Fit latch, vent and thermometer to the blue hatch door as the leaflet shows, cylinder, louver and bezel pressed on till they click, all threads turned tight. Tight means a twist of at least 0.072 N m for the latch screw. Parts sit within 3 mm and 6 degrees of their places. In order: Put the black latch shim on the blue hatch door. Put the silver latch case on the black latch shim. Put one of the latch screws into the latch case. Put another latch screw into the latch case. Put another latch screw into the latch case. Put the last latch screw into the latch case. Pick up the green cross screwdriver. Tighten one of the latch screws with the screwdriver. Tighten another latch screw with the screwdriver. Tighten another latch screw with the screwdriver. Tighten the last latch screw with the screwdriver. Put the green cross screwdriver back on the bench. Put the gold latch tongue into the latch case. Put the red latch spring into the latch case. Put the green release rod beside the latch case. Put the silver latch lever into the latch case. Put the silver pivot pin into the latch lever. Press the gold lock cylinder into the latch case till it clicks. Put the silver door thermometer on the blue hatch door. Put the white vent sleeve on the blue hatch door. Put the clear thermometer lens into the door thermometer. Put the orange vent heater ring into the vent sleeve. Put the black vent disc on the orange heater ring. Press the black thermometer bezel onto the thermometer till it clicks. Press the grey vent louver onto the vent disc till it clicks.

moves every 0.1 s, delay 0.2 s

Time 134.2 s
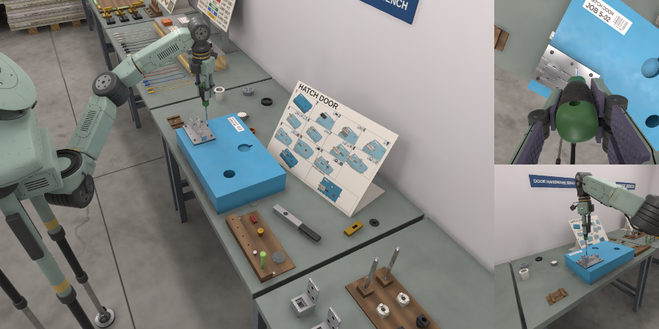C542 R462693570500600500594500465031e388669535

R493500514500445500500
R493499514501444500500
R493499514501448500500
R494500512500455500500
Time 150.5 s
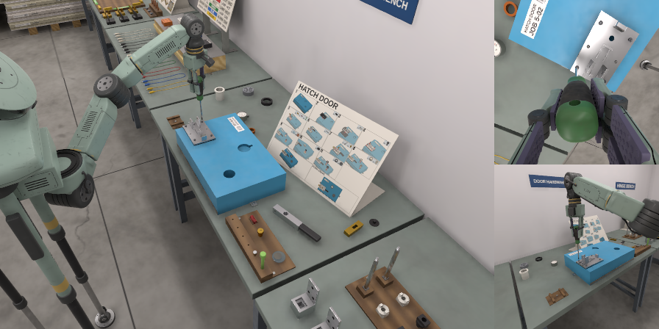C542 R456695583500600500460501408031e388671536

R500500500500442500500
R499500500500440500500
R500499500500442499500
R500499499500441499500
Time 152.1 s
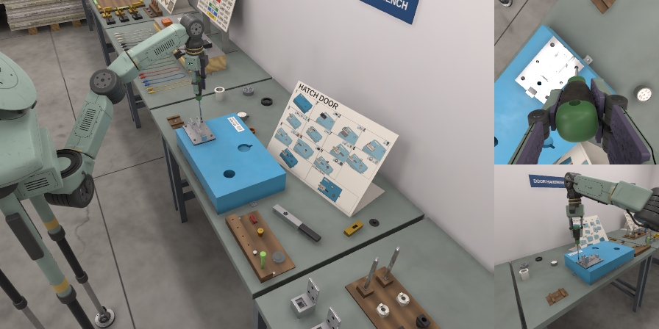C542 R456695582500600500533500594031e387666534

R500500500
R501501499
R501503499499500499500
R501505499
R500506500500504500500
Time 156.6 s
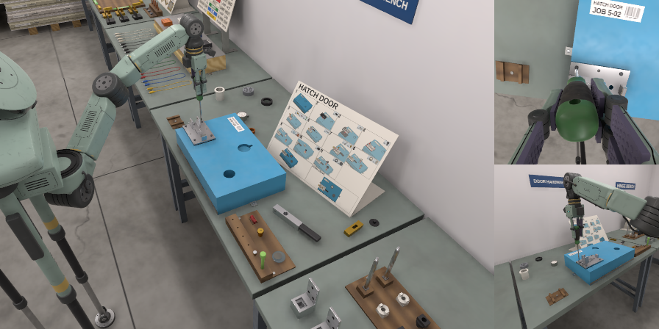C542 R456695583501600500573500432031e387670536

R500500500499441500500
R500500500500441501500
R500499499500441501500
R500499499500442500500
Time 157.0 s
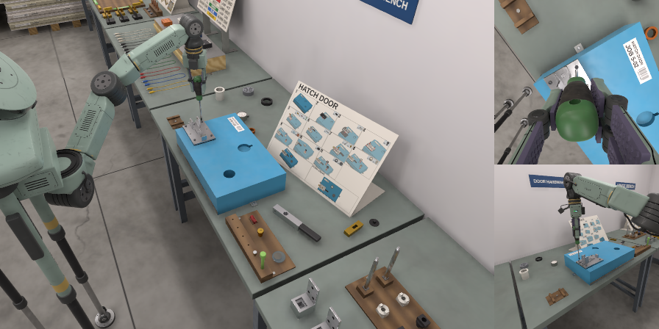C542 R456695583501600499599500515031e387668535

R501500500500441500500
R500500500500444500500
R500500499500466500500
R500500500500488500500
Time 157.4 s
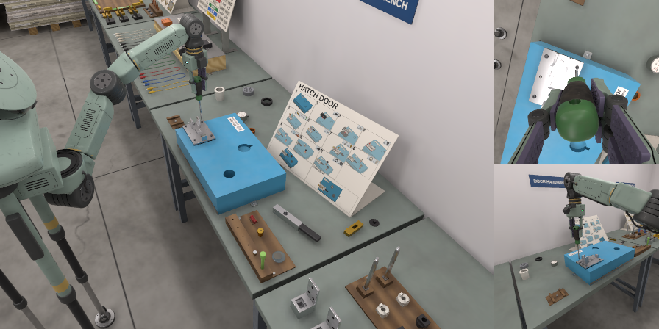C542 R456695582500600500551500586031e387666534

hold
R500500500
R500500500500500500500
R499500500
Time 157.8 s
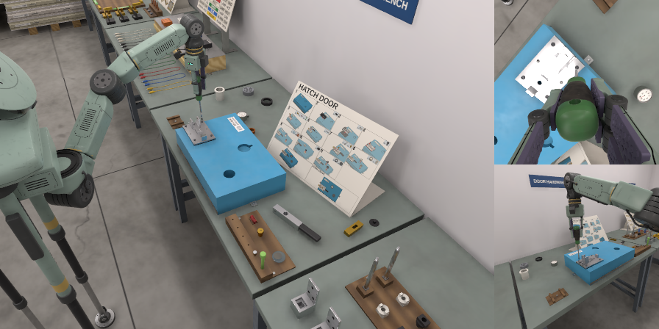C542 R456695582500600500533500594030e387666534

R499502501
R499505501
R500507500500504500500
R500504500500524500500
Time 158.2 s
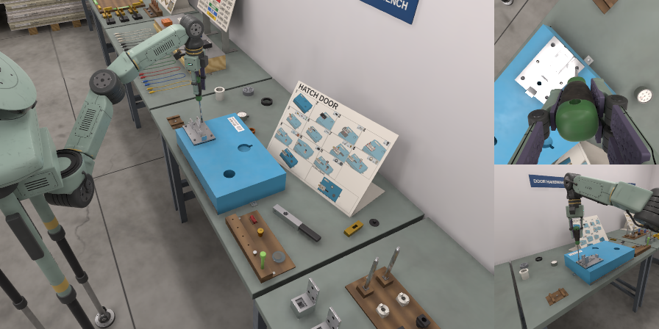C542 R456696583500600500533500595030e386666534

R500502500500547500500
R500502501499557500500
R501501501499559500500
R501501500500559500500
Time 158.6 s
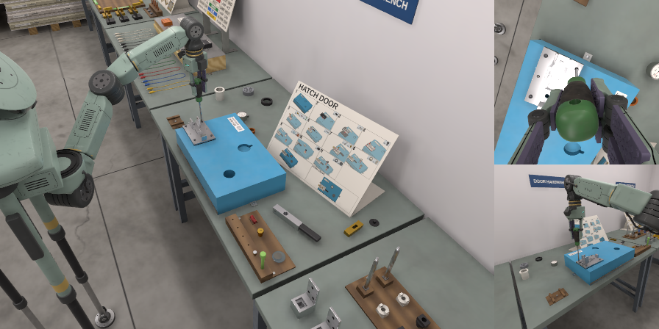C542 R456697583500600500572499569030e385667535

R501501499500560500500
R500501500500559500500
R500501500499559500500
R500501500499559500500
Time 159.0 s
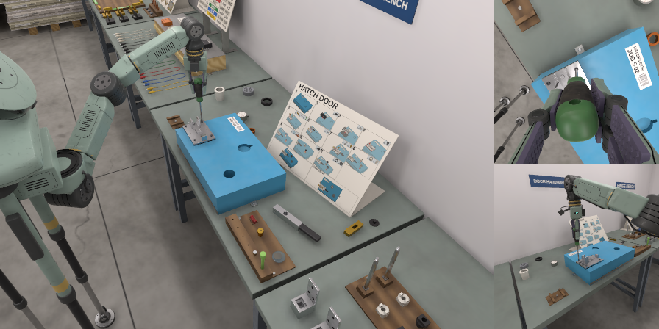C542 R456697583500600500597500475030e386670536

R500501499500559500500
R500501499500560500500
R500501500500558501500
R500501500500558501500
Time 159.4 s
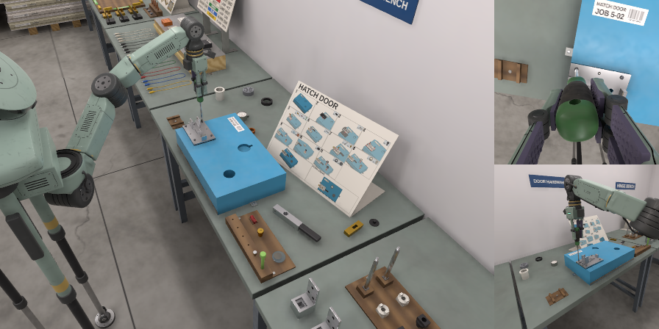C542 R456697583501600500551500414030e386671537

R499501500500559500500
R499501500500558500500
R500501500500558501500
R500501501501559501500
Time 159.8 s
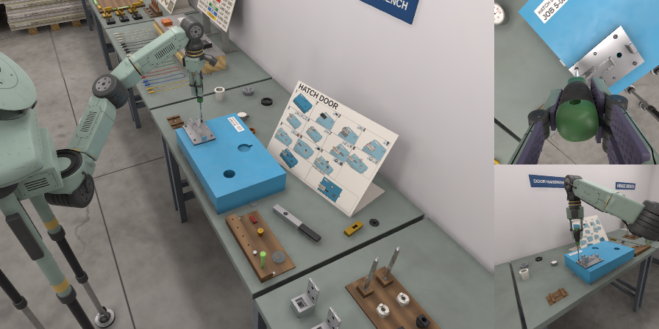C542 R456697582501600500455500411030e386673538

R499501501501559500500
R500501501501559500500
R500501500501558500500
R501501500501558500500
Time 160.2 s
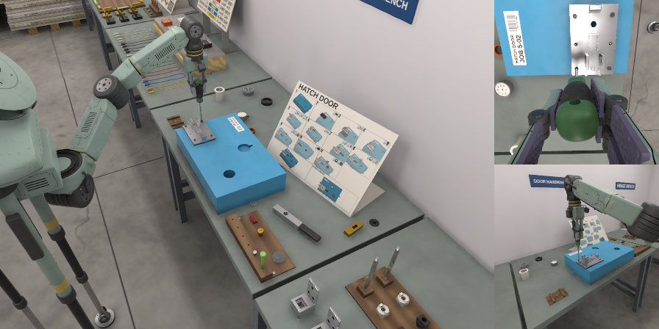C542 R456697582501600499402501480030e387674538

R501501500501555500500
R501496501500534500500
R500492501500509500500
R500493500501477500500
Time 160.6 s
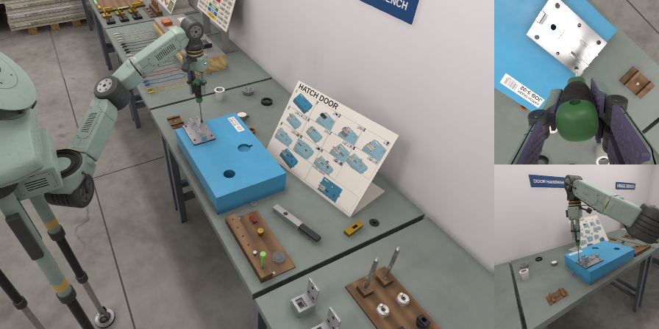C542 R456697583500600499414500550030e388675538

R500496499501453500500
R500499500500444500500
R500500500499442500500
R500500500500442500500
